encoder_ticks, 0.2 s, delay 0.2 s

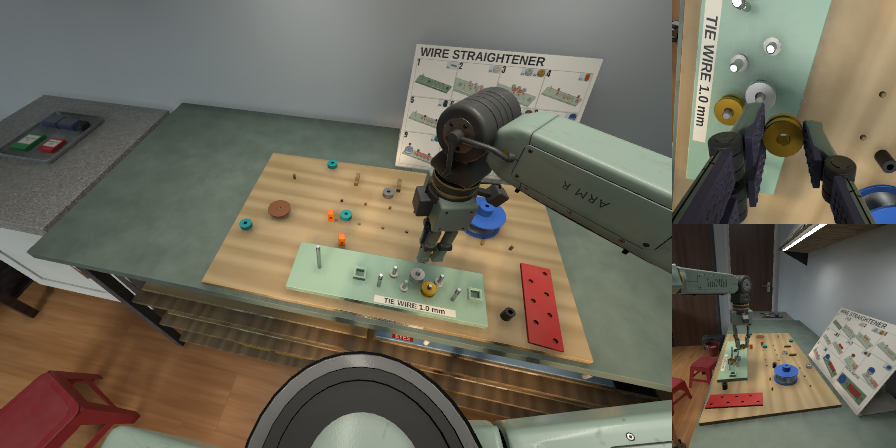R joints 82 107 -79 130 -70 87 126, 570 -82 873, 1 -1 -100, 97 24 1, 26. Torso joints 591. Base. Camera 231 16 1315, 62 13 -77, 21 -98 0
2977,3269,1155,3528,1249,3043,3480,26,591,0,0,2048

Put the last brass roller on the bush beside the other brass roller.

3001,3265,1144,3639,1239,3001,3601,22,591,0,0,2048
